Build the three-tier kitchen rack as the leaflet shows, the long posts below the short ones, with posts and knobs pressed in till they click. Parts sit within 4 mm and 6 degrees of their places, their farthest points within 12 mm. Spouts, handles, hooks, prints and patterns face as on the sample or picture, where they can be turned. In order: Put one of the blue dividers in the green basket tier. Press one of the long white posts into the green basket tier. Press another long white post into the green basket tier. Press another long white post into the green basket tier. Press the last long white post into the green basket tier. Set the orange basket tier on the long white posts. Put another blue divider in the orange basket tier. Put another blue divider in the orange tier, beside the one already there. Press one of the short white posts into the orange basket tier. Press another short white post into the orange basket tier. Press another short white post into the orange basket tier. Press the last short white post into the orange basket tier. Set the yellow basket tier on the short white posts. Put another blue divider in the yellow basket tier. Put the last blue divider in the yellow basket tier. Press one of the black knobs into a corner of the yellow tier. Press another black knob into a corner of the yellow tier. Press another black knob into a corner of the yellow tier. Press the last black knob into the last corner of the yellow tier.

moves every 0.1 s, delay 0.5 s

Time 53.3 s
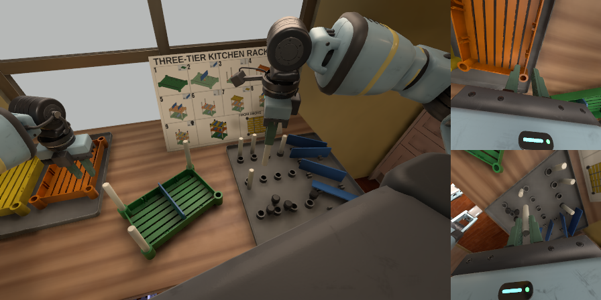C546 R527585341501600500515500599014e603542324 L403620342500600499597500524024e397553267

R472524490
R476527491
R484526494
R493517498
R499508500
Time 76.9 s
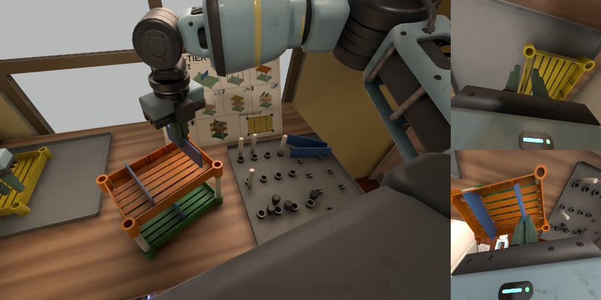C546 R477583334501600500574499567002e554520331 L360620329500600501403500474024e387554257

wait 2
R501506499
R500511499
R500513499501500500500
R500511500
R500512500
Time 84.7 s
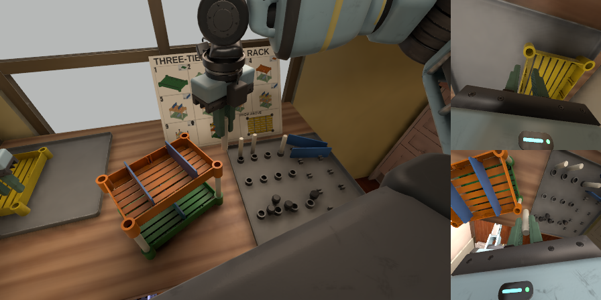C546 R501573336501600500575499567014e578516328 L360620329500600501403500474024e386554256

R447503487e448501492
R448505488e449504490
R448507488e449506486
R448510488e449510483
R449512488e450512480
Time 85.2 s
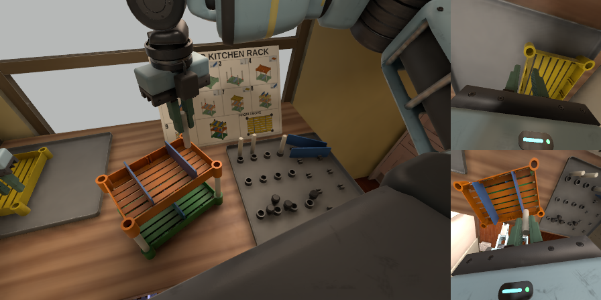C546 R479567331501600501575499567014e557512328 L360620329500600501403500474024e387554257

R452515489e452516478
R463516492e463516482
R476514495e477512487
R489512498
R497505500
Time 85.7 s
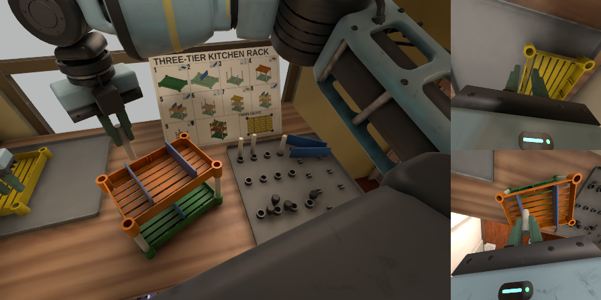C546 R451570324501600501575499567014e528514321 L360620329500600501403500474024e387554257

R501503501
hold
hold
hold
hold
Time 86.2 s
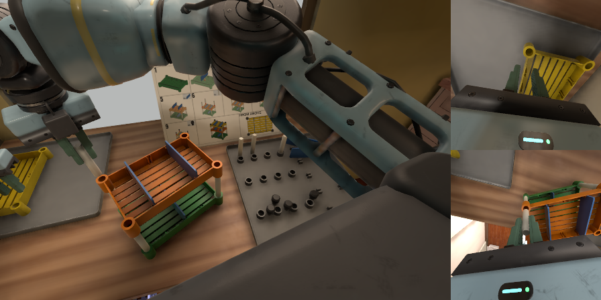C546 R433578320501600501574499567014e511521313 L360620329500600501403500474024e387554257

R500506500
R500512500
R501514500499501499500
R501513501
R500514500500500500500
R501515500
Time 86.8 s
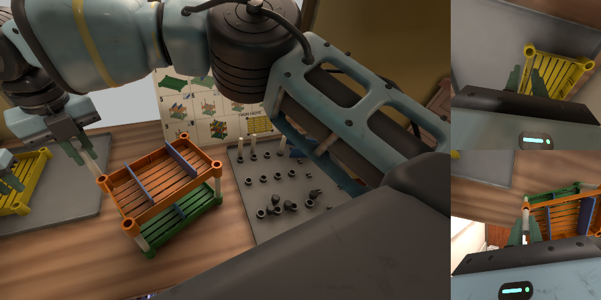C546 R434578320500600501574499567014e511522313 L360620329500600501403500474024e387554257

R501514500
R501518500
R501519500
hold
hold
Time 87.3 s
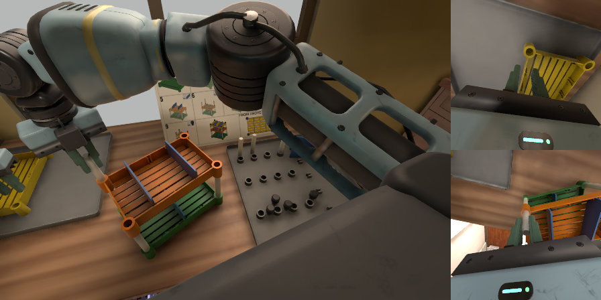C546 R434585320501600501575499566014e510526314 L360620329500600501403500474024e387554257

hold
hold
hold
hold
R501510500
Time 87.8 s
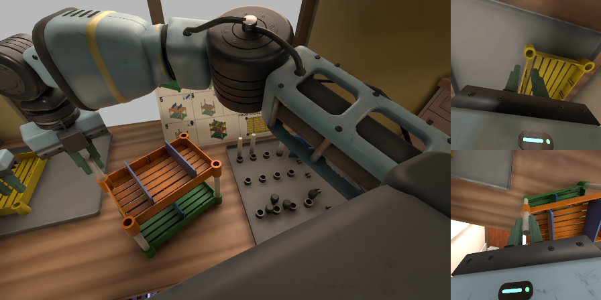C546 R433586321500600501575499566014e510526315 L360621329500600501403500474024e387554258

R500502500500500499518e500496499
R500500500
R500497500
hold
R501499499
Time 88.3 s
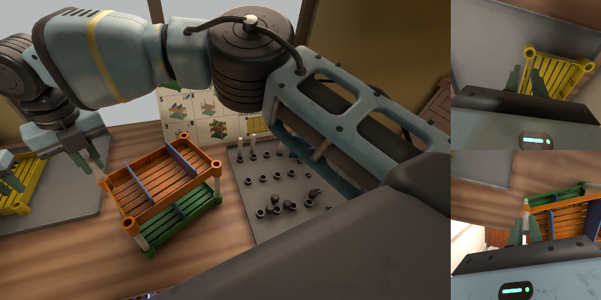C546 R433586321500600501575499566014e510526315 L360620329500600501403500474024e386554258

R500492500
R499482501
R500474501
R502472500500499500500
R509478505500498500500
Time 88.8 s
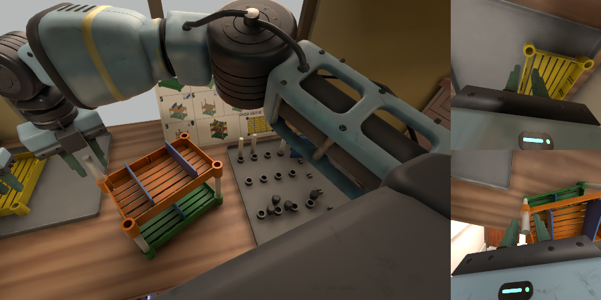C546 R434585320501600501575498566032e511525314 L360619329500600501403500474024e386553256

R516486511500497500500
R528496520499495500500e527493517
R538503526499493500500e537495522
R543509528500492500500
R544512528500492500500
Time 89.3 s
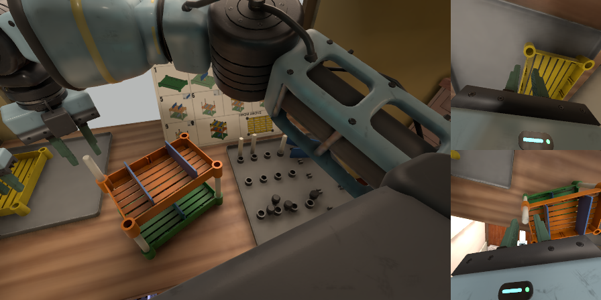C546 R434575320501600501575499566032e511520313 L360619329500600501403500474024e386554256

R543515528500492499500
R542516528500492499500e539507516
R541518528499493499500e538507513
R541518528499493500500e537509511
R541519527500493500500e537511509
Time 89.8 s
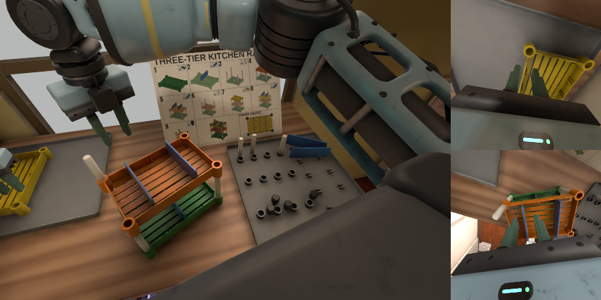C546 R450573331500600501567499574032e527518322 L360620329500600501403500474024e387554257

R541519527500492500500e536511507
R541522527500492499500e533513506
R540521527500493499500e532513504
R540521527500493500500e531513502
R540523526500493500500e529514500
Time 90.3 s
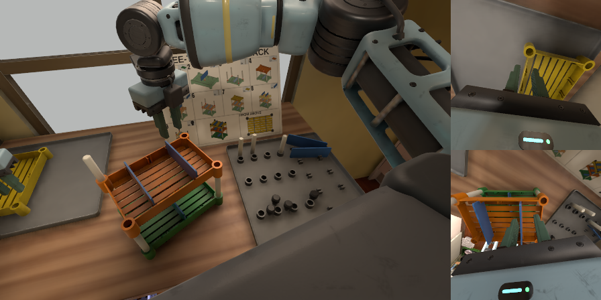C546 R473582346501600500556499583032e549522331 L360620329500600501403500474024e386554257

R539524526500493500500e526514500
R536524524500494500500e522513499
R528521519500495499500
R520513515501496500500
R516514510500497500500
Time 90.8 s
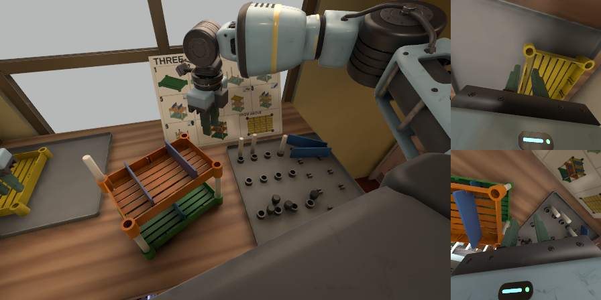C546 R496593360501600500543499590032e568528333 L360619329500600501403500474024e386554256

R512513508500498500500
R506507505
hold
hold
hold
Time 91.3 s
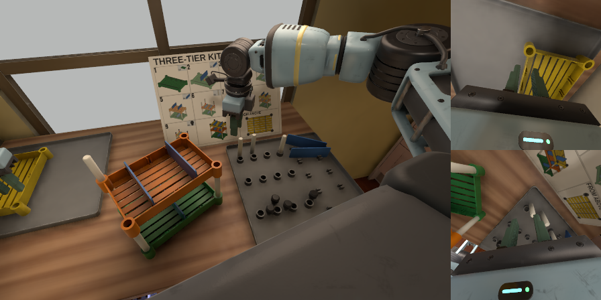C546 R513604372501600500533499594032e578535333 L360620329500600501403500474024e387554257

R500500500
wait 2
R500509500
R500519500
R500526500
R500527500
R500526500e497509501
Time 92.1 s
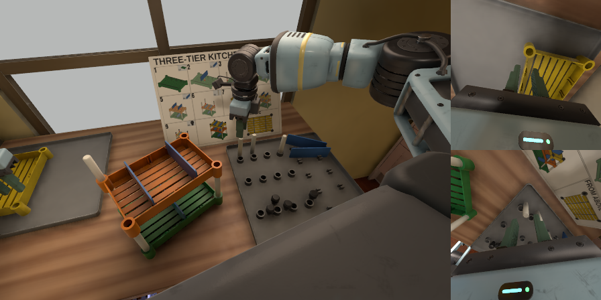C546 R516607374501600500532499595032e580537333 L360620329500600501403500474024e387554257

R500522500
R500512500
R500504500
hold
R500500500500500500468
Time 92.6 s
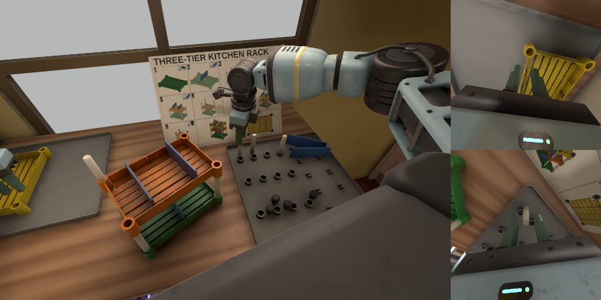C546 R516617374502600500532499595032e579542334 L360620329500600501403500474024e387554257

hold
hold
hold
hold
hold
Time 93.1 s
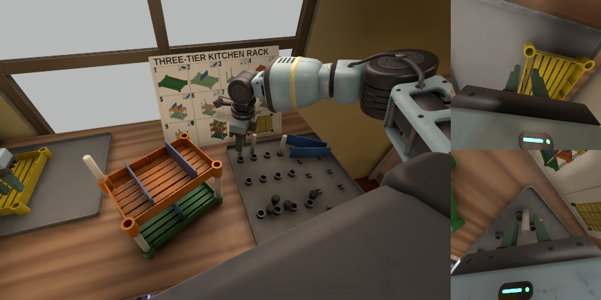C546 R516623374502600500532499595032e578544334 L360620329500600501403500474024e386554257

R500490500
R499478499
R498465497
R497458495e504479498
R496462493e503480498
R495472491e501486498
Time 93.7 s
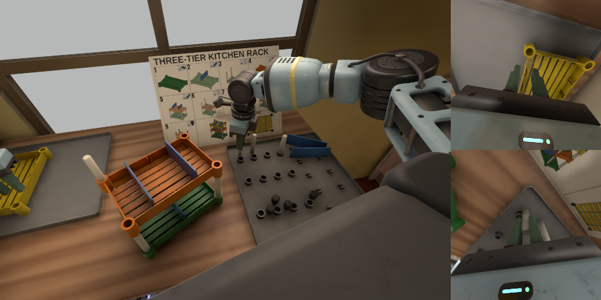C546 R516623374502600500532499595014e578544334 L360620329500600501403500474024e386554257

R492474489e500487498
R489470485
R484467477
R479462471
R475465466
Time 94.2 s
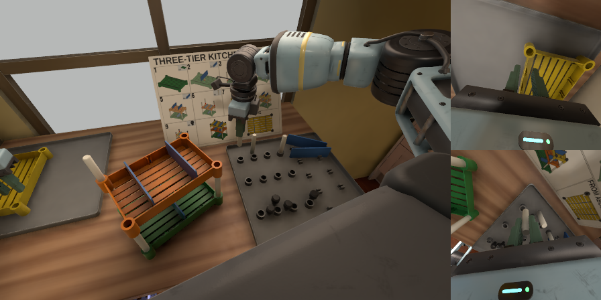C546 R515605372501600501532499595014e580536333 L360620329500600501403500474024e386554257

R473470463e485480497
R472474462e483480497
R471476461e481482497
R471482459499499500500e477486498
R470482458e475486497
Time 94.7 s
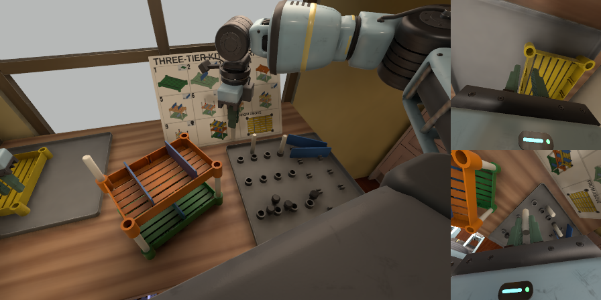C546 R508588362501600501532499595014e579527332 L360620329500600501403500474024e386554256

R469486457e472487496
R468490457e469488495
R467492457e467488493
R468496457e465492493
R468500457e464492491
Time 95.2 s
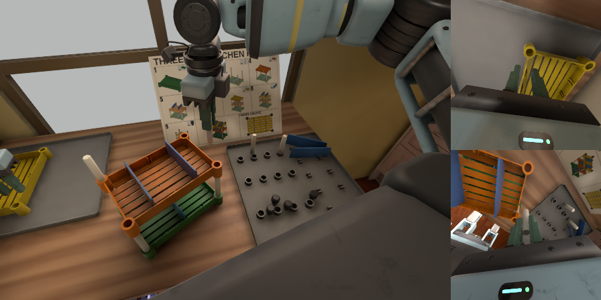C546 R492574341501600501532499595014e569518330 L360620329500600501403500474024e387554257

R468504457
R468508458
R470512460
R477516469
R486517480
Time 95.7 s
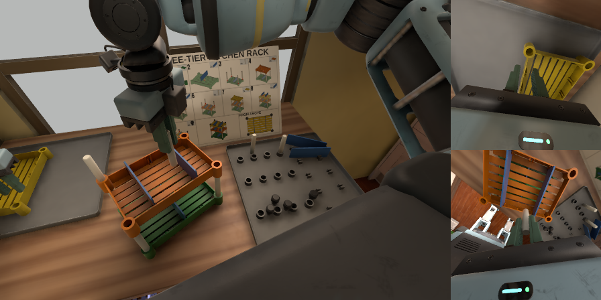C546 R475569318501600501531499595014e551511327 L360620329500600501403500474024e387554257

R493513491
R498506498
R500502501500501500500
hold
hold
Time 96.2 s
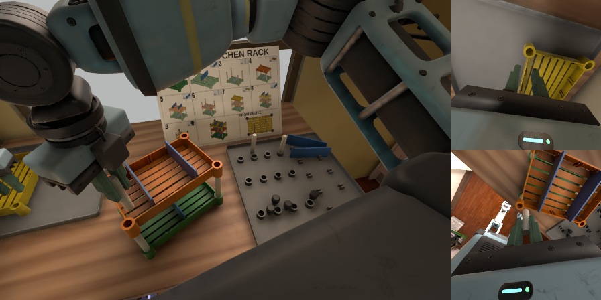C546 R458575295501600501531499595014e530512321 L360620329500600501403500474024e387554257

hold
hold
R500506500e499499499
R500512500
R500514500
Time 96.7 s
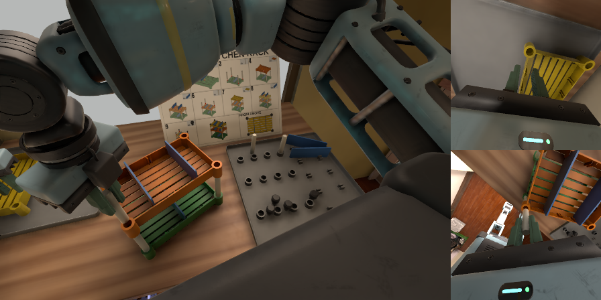C546 R457578294501600500532499595014e529513321 L360620329500600501403500474024e386554257

R500514500
R500515500
R500515500
R500514500
R501516500
R501517500
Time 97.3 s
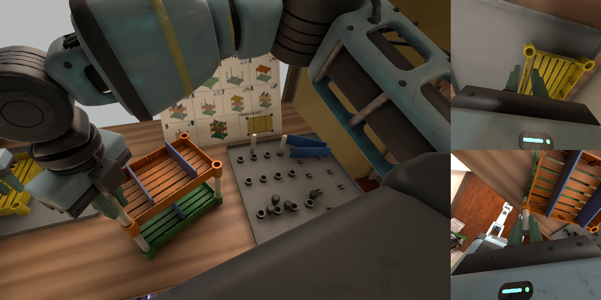C546 R457582294501600500532500595014e528514321 L360620329500600501403500474024e386554257

hold
hold
hold
hold
hold
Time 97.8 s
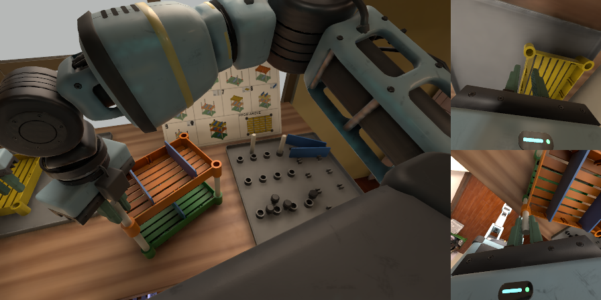C546 R456586294500600501532499595014e527516322 L360620329500600501403500474024e386554257

hold
R501509500
R500502500500500500518
R500500500
hold
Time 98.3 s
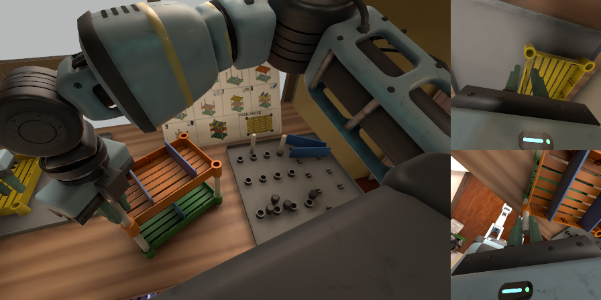C546 R456586294500600501532499595014e527516322 L360620329500600501403500474024e386554257

hold
R500498500
R500490500
R500481500e503488496
R500474501e504485495
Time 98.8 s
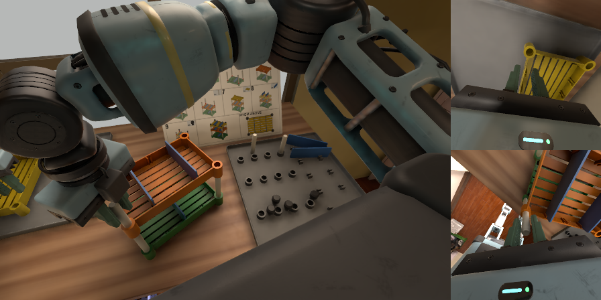C546 R457586293501600501532499595029e528516321 L360620329500600501403500474024e386554256

R502473502e505487496
R507478508
R513486516
R522496527
R529504535
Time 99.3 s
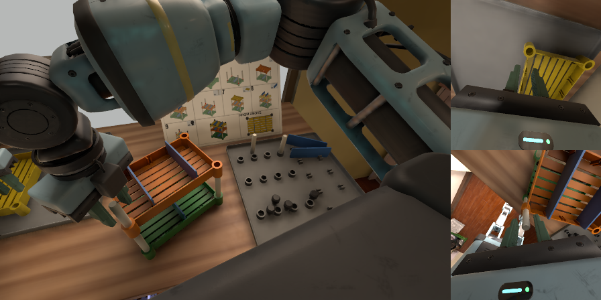C546 R457581293500600501532499595032e528513321 L360619329500600501403500474024e386554256

R533510540e538508515
R534513540e538509513
R533515539e537512511
R532517539e535514509
R532517539e534514507
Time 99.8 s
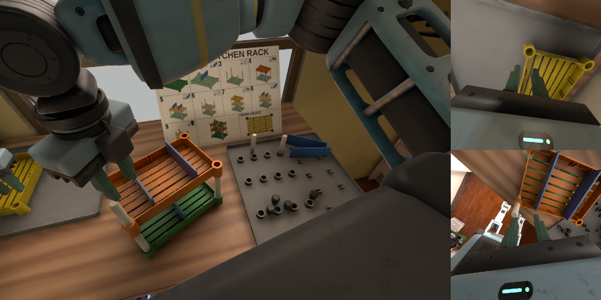C546 R463571301500600501532499595032e537510323 L360620329500600501403500474024e387554257

R532519539e532515506
R531518539e531515504
R532519538e529515502
R532519538e527514501
R532520539e523515501
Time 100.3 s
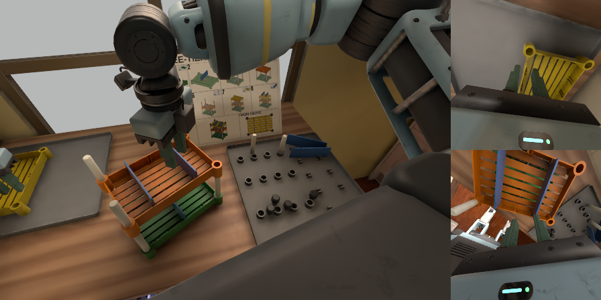C546 R480578322500600501532499595032e557516330 L360619329500600501403500474024e387554257

R531520538e521514500
R531519538500500500500e519513499
R531520538e516513499
R531521538e513514499
R528519535e510512499
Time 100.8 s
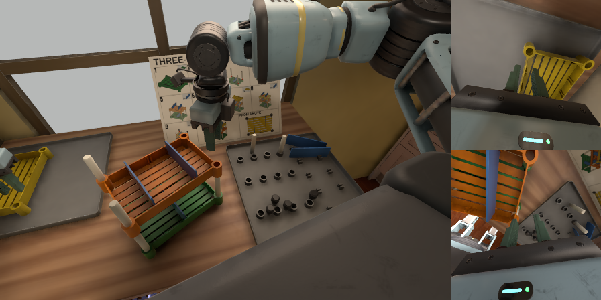C546 R498589343501600501532499595032e574524332 L360620329500600501403500474024e387554257

R525516531
R520514524
R514510518
R512508515
R512508514
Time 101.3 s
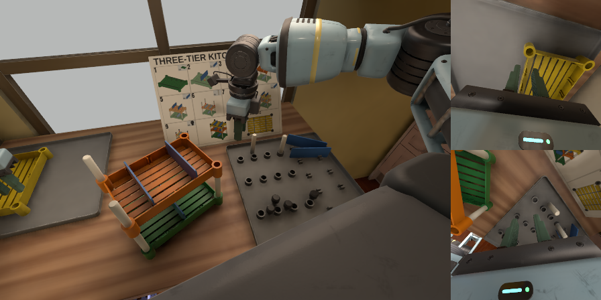C546 R516599364501600500532500595032e584532331 L360620329500600501403500474024e386554257

R508505509
hold
hold
hold
hold
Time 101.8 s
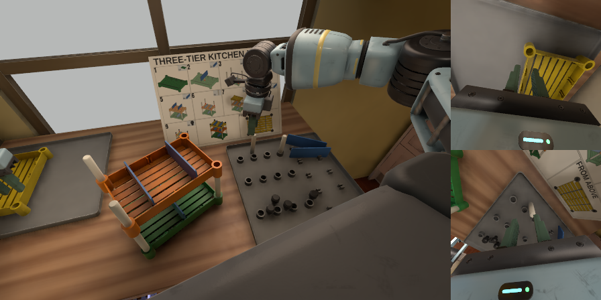C546 R526606377501600500532500595032e587536331 L360620329500600501403500474024e387554257

R499509500
R499519501
R499526500
R499527501e496508502
R500525500
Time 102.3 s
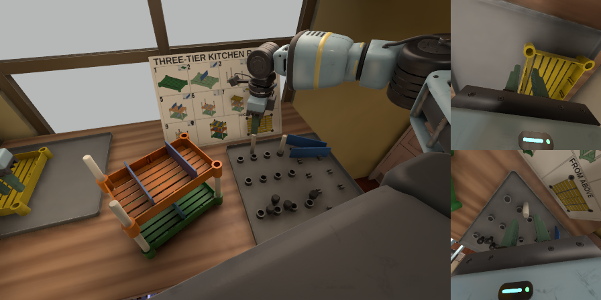C546 R528608379501600500532499595032e587537331 L360620329500600501403500474024e387554257

R500520500
R500511500
hold
hold
R500500500500500500468
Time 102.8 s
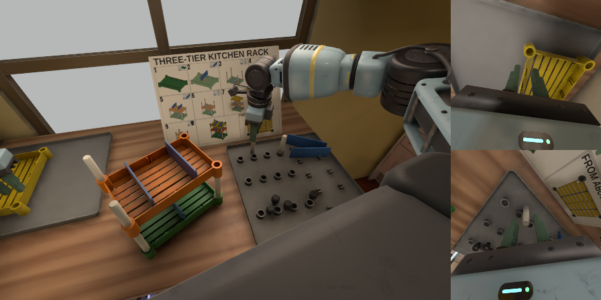C546 R528617379501600500532499595032e585541332 L360620329500600501403500474024e386554257

hold
hold
hold
hold
hold
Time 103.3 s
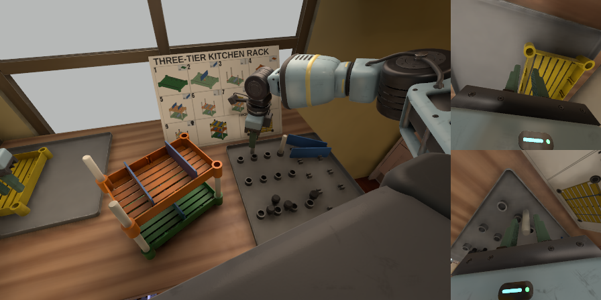C546 R528623379501600500532499595032e584543332 L360620329500600501403500474024e386554256

R500491500
R499482500
R497478499
R493478496
R484472492
R474467488e488482501
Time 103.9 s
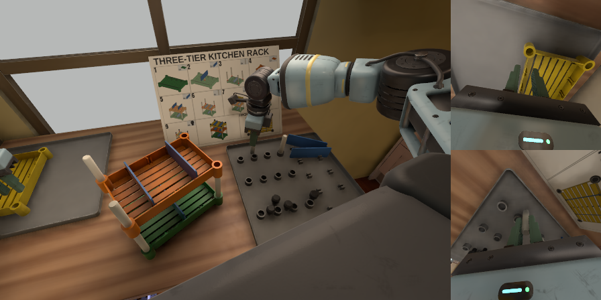C546 R528623378501600500532499595014e585543332 L360620329500600501403500474024e386554256

R467464486e482480502
R463464484e478481502
R462467483e475484502
R460467483e472484501
R460469483e470484500
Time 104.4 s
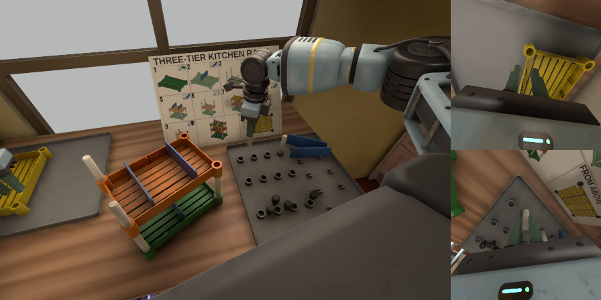C546 R523609376501600500532499595014e584539332 L360620329500600501403500474024e386554256

R459470483
R457470482
R457473482
R461479483
R467486486e470491494
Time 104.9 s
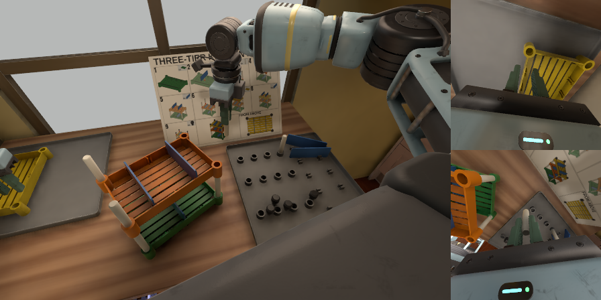C546 R502590368501600500532499595014e572529333 L360620329500600501403500474024e386554257

R478497491
R488505496
R496508499
R499505500
hold
